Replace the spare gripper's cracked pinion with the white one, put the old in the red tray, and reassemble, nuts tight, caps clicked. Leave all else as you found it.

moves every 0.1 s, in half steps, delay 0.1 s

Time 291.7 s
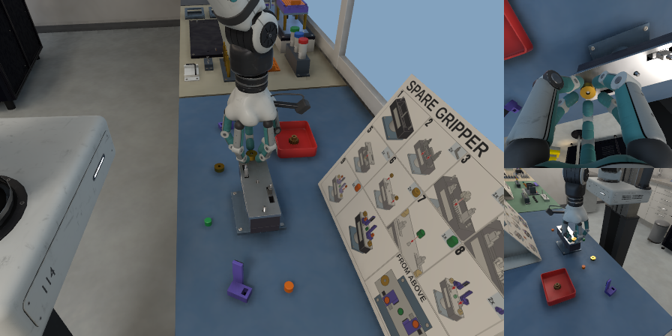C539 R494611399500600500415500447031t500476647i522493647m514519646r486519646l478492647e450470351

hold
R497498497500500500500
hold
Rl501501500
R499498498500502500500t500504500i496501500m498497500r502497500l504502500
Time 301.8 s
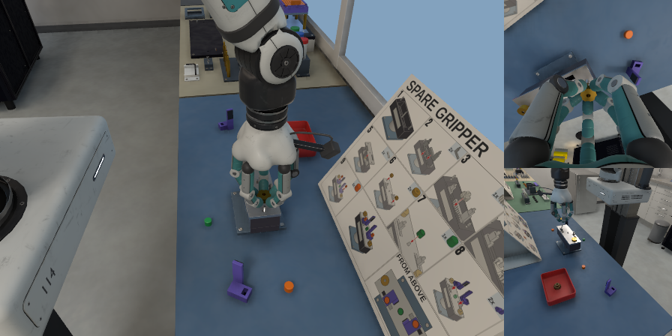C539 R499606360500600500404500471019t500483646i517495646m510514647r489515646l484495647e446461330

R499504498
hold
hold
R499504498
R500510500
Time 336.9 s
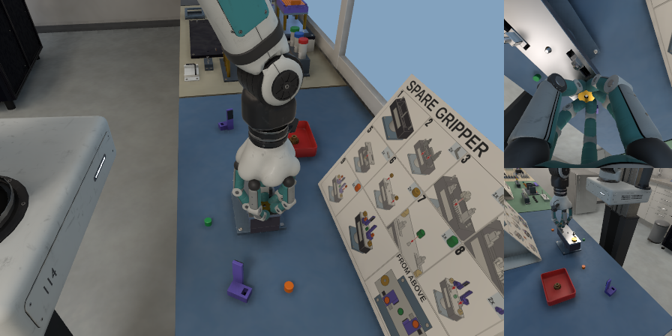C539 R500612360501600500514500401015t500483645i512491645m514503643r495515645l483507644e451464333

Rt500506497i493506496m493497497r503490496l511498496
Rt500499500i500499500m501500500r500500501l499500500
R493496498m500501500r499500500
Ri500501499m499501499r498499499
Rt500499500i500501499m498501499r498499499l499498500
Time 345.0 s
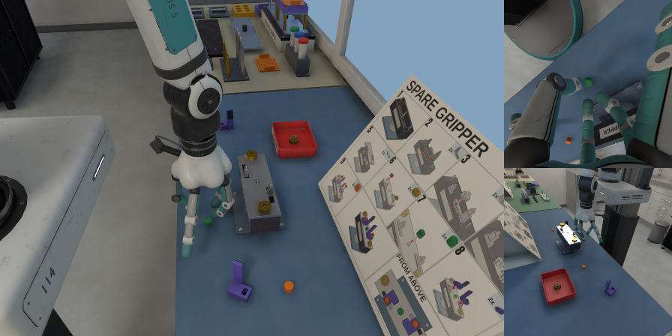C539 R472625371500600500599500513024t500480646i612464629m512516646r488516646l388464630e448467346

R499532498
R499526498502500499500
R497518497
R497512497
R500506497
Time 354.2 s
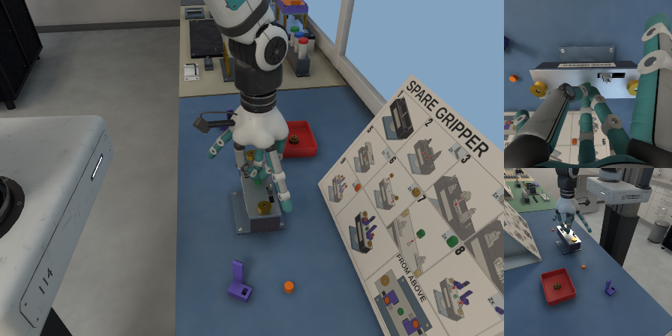C539 R497609380501600501573499568000t500492647i602467638m505502649r493503648l394466635e449465341

Rt500509496i499500500m492494496r508495496l501500500
Rt500510495i496501503m492493495r509494495l502500501
R496530495l501500500
R496518495t500504496i501500500m495498497r505499496l496499497
R496502495t500494499i509497494m502508499r499508498l489497491
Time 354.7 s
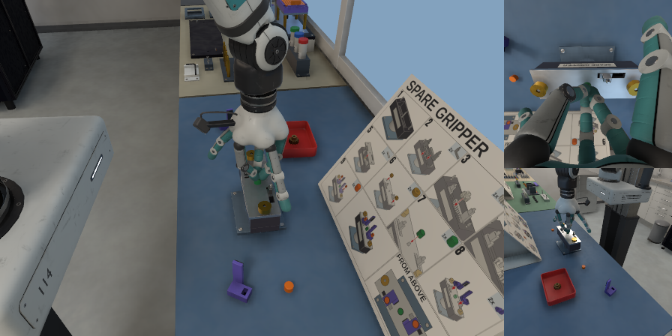C539 R497609380501600500573499568000t500492647i599468640m505502650r493503648l399467639e449465341

R496488495501506502500t500487500i511497492m507515498r493516501l491497493
R497476497500512500500t500487500i508497493m509517497r494513499l496498496
R498472501500528500500i506498494l496499496
R498478507500540500500m504506500l496499496
R499486506500540500500i504499496m501502500
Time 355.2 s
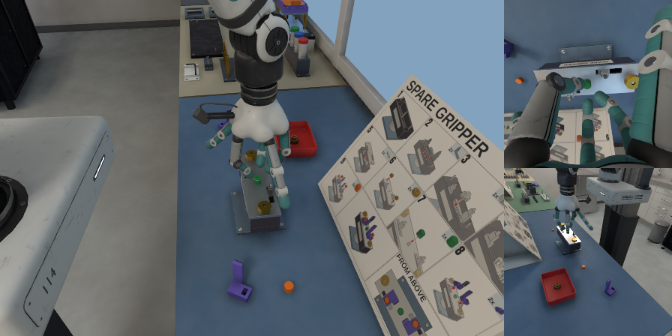C539 R497605380500600500582500557027t500478646i609465633m513517646r487517646l390464631e446464339

R499494506500534500500
R501500504500532500500
R500506503500532500500
R498518501502536499500
R497528500502536499500
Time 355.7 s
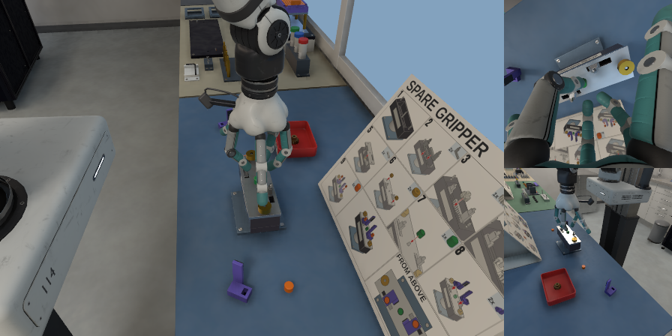C539 R497605382500600500596500527028t500478646i609465633m513518646r487518646l387464629e447464340

R499534498500522500500
R500530500500508500500
R497518505
R496504511
R495500512
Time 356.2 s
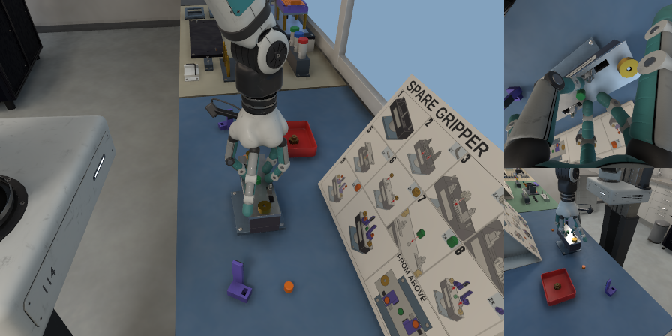C539 R497612383500600500599500513028t500478646i609465633m513518646r487518646l387464629e451467344

R495500512
R496498508
hold
Rt500500501
hold
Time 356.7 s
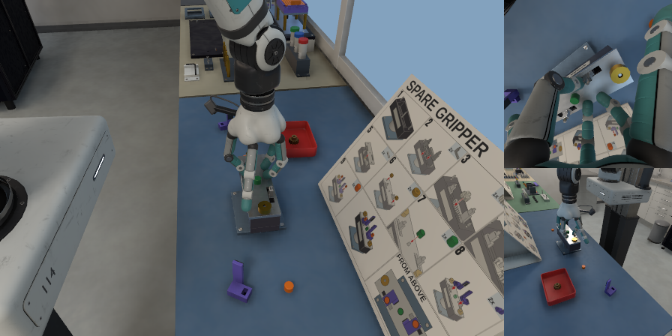C539 R497612386500600500599500514028t500478646i609465633m512518646r487518646l387464629e451468345

R499496498t500501500m500499500r501500500
R499484498t500503498m499498499r501499499l501500501
R499470498t500501499m500499500r501499500l500499500
R497454500500494500500l500499500
R495444504500486500500t500499501r500500501l499500500
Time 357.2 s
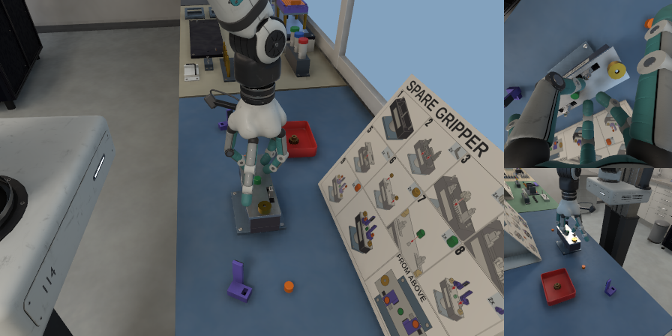C539 R497606386500600500599500515026t500480646i609465633m512517646r488517646l387463629e448465342

R492438522500474500500
R488438541500464500500
R483450567500452500500
R478468583500440500500
R476486596500432500500
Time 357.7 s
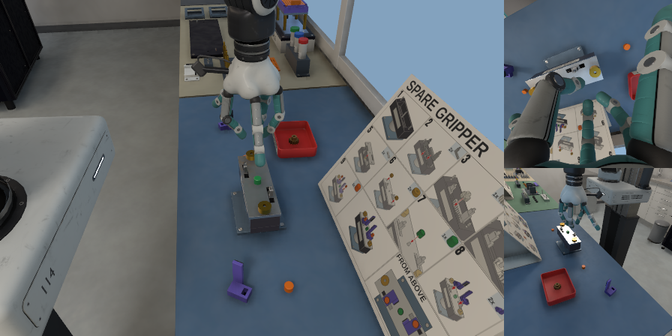C539 R493593400501600500586499551027t500479647i609465633m513517646r487517647l388464630e441463343

R476500599500428500500
R476510599501424502500
R474516597501422502500
R476522596502422499500
R474528594502424499500
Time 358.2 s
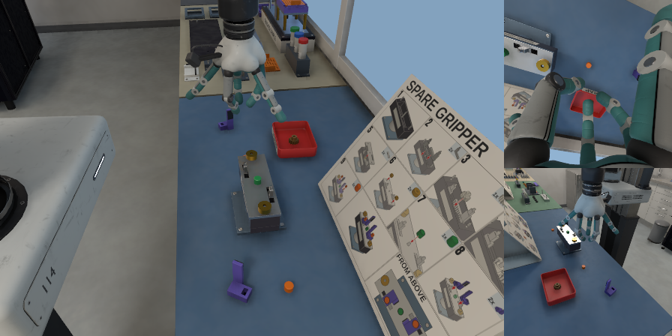C539 R487596427500600500532500595027t500479647i609465633m513517646r487517647l388464630e443471358

R476532593500428500500
R476534593501432502500
R477538587503440500500
R480540579502448499500
R483538564502460499500
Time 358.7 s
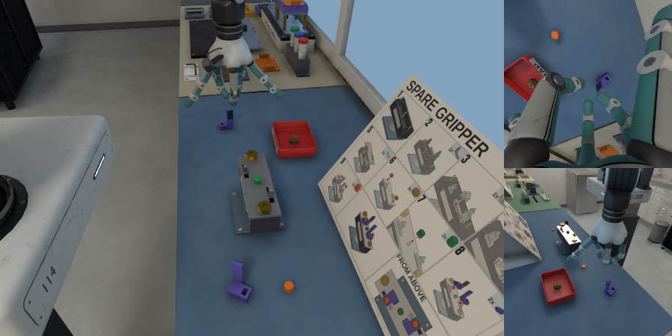C539 R482606451500600499473501596026t500479647i609465633m513517646r487517647l388464630e444486375

R487534547503474500500
R492528525503486500500
R496522508
R497512500
hold
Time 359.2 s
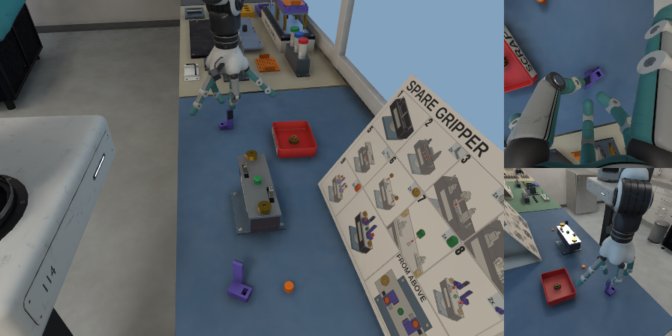C539 R480614458500600500461500592026t500479647i609465633m513517646r487517647l388464630e445494380

hold
hold
R500510497
R500522497
R502526499500498500500
R500524500
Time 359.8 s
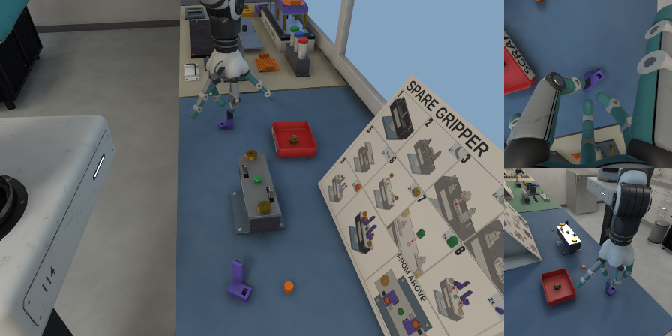C539 R480617458500600500461500592026t500479647i609465633m513517646r487517647l388464630e446496382

R499524498
R497524497
R499520498
R499512498
hold
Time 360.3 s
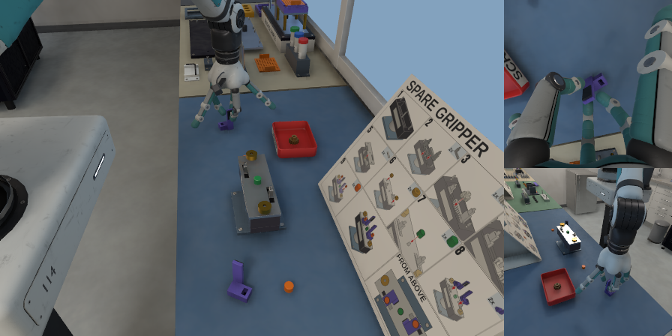C539 R480623459500600500460500592026t500479647i609465633m513517646r487517647l388464630e446499384

hold
hold
Rt500504500m498498500r502497500
Rt500505500m497497500r503496500
Rt500505500m497497500r503496500
Rt500505500m497496500r503495500
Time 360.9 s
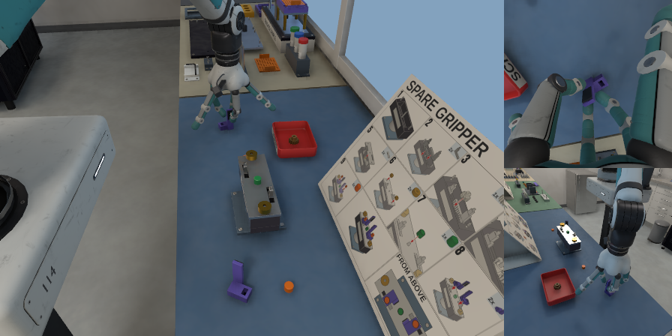C539 R480624458500600500460500592020t500483647i609465633m511515646r489515647l388464630e446499384

Rt500505500m497496500r503495500
Rt500505500m497496500r504495500
Rt500505500m497496500r504495499
Rt500501500m497496500r501499499
Rt500504497m498497498r503496497l499500499
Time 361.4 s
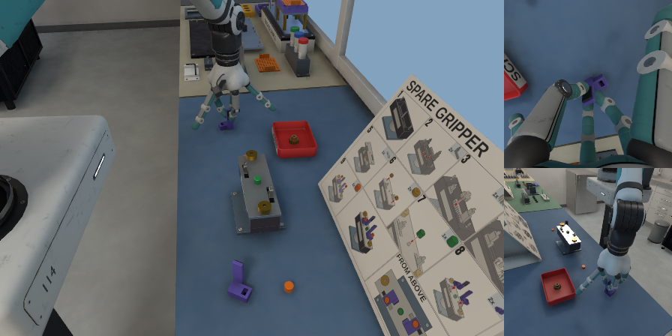C539 R480624458500600500460500592009t500489648i609465633m508511647r493510648l388464630e446499383

R499500498t500510493i502499498m495493494r506492494l502500501
Rt500516490i498500501m493489491r509488491l505501504
Rt500516490i496501504m492489491r509487491l506502505
R499492498i495502504m492489492l505502504
R497484497i496502503l503501502
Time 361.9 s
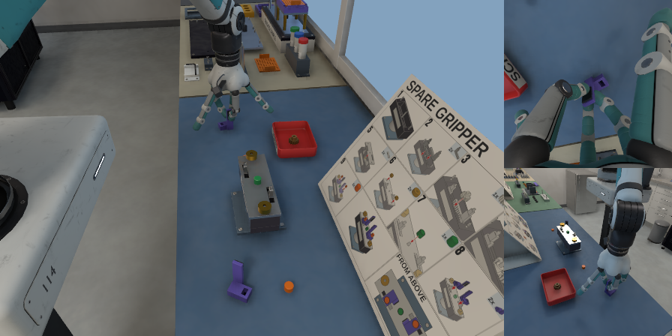C539 R480624458500600500460500592006t500490646i604466637m507509646r494509646l397466637e446499384

R499476490i496502503l502501501
R502470480500502500500i495502503
R507462465500504500500
R512456443500504500500i496501502l497499498
R515452425500506500500i495501503
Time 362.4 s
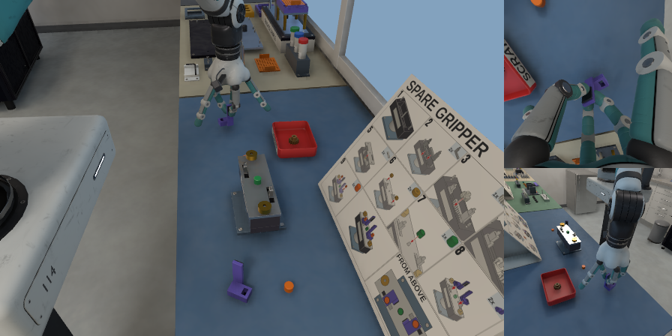C539 R481617453500600500462500592006t500490646i597469641m507509646r494509646l404469643e446490378

R516452413500508500500
R518452409500510500500i496501502
R520454408499512498500
R520456408497512500500
R518458407498512501500i498501501
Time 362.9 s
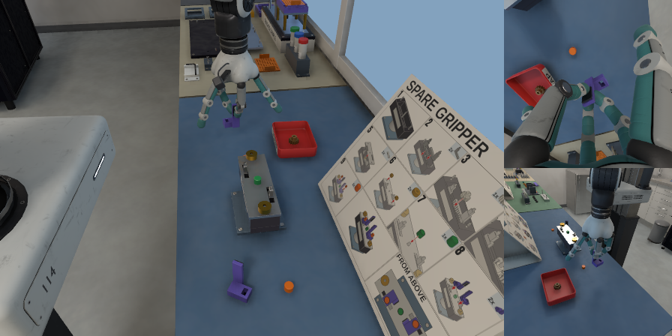C539 R486605430501600501470499595006t500490646i592470644m507509646r494509646l403469642e445474361

R518458407498512501500
R518458407500510500500
R520462405499510498500
R519464404497510500500
R518466409498508501500
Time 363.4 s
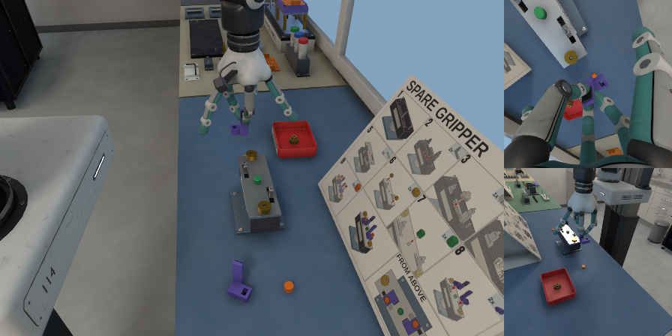C539 R492594405500600501480499598006t500490646i590471645m507509646r494509646l403469642e442464344

R518472415500508500500
R515482428499506498500
R511490444i499500500r507487491
R505502465498502501500
R502516483
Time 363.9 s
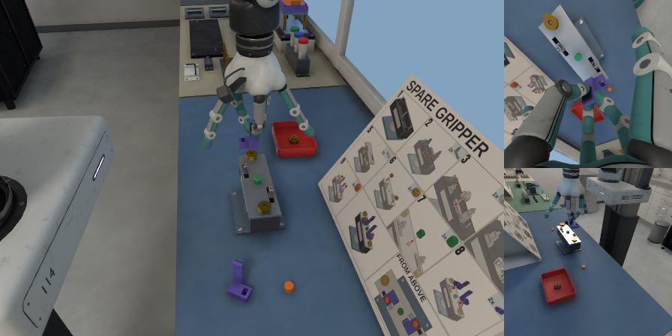C539 R496589386500600501485499599006t500490646i589471645m506509646r494509646l403469642e439460335

R501518494
R500508497
hold
hold
R499506498500498497500
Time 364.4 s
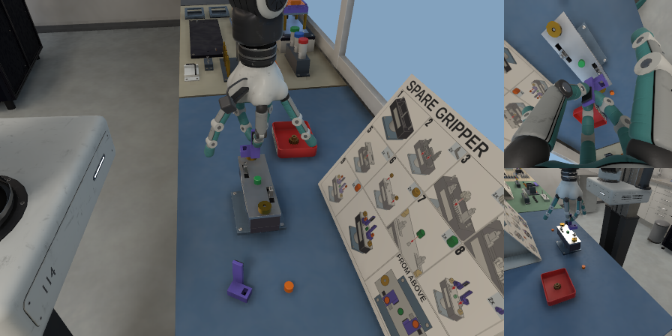C539 R496592385500600500486500599006t500490646i589471645m506509646r494509646l403469642e440460336

R500516500
R499520498499496498500
R500518497500496500500
R500514497501498502500
R502510496503500503500
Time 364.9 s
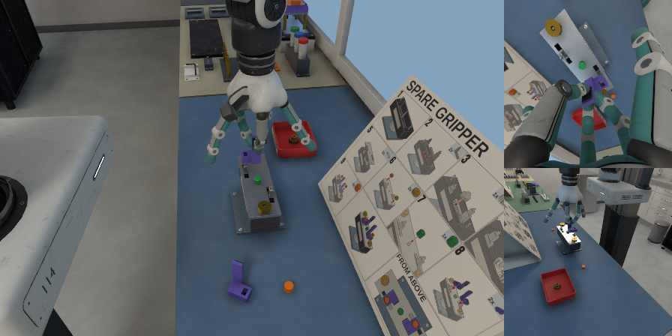C539 R497597385501600500483500599006t500490646i589471645m506509646r494509646l403469642e443462338

R502508496505500506500
R503508495506500508500
R503506495505500506500
R502504496
R499504496501500502500
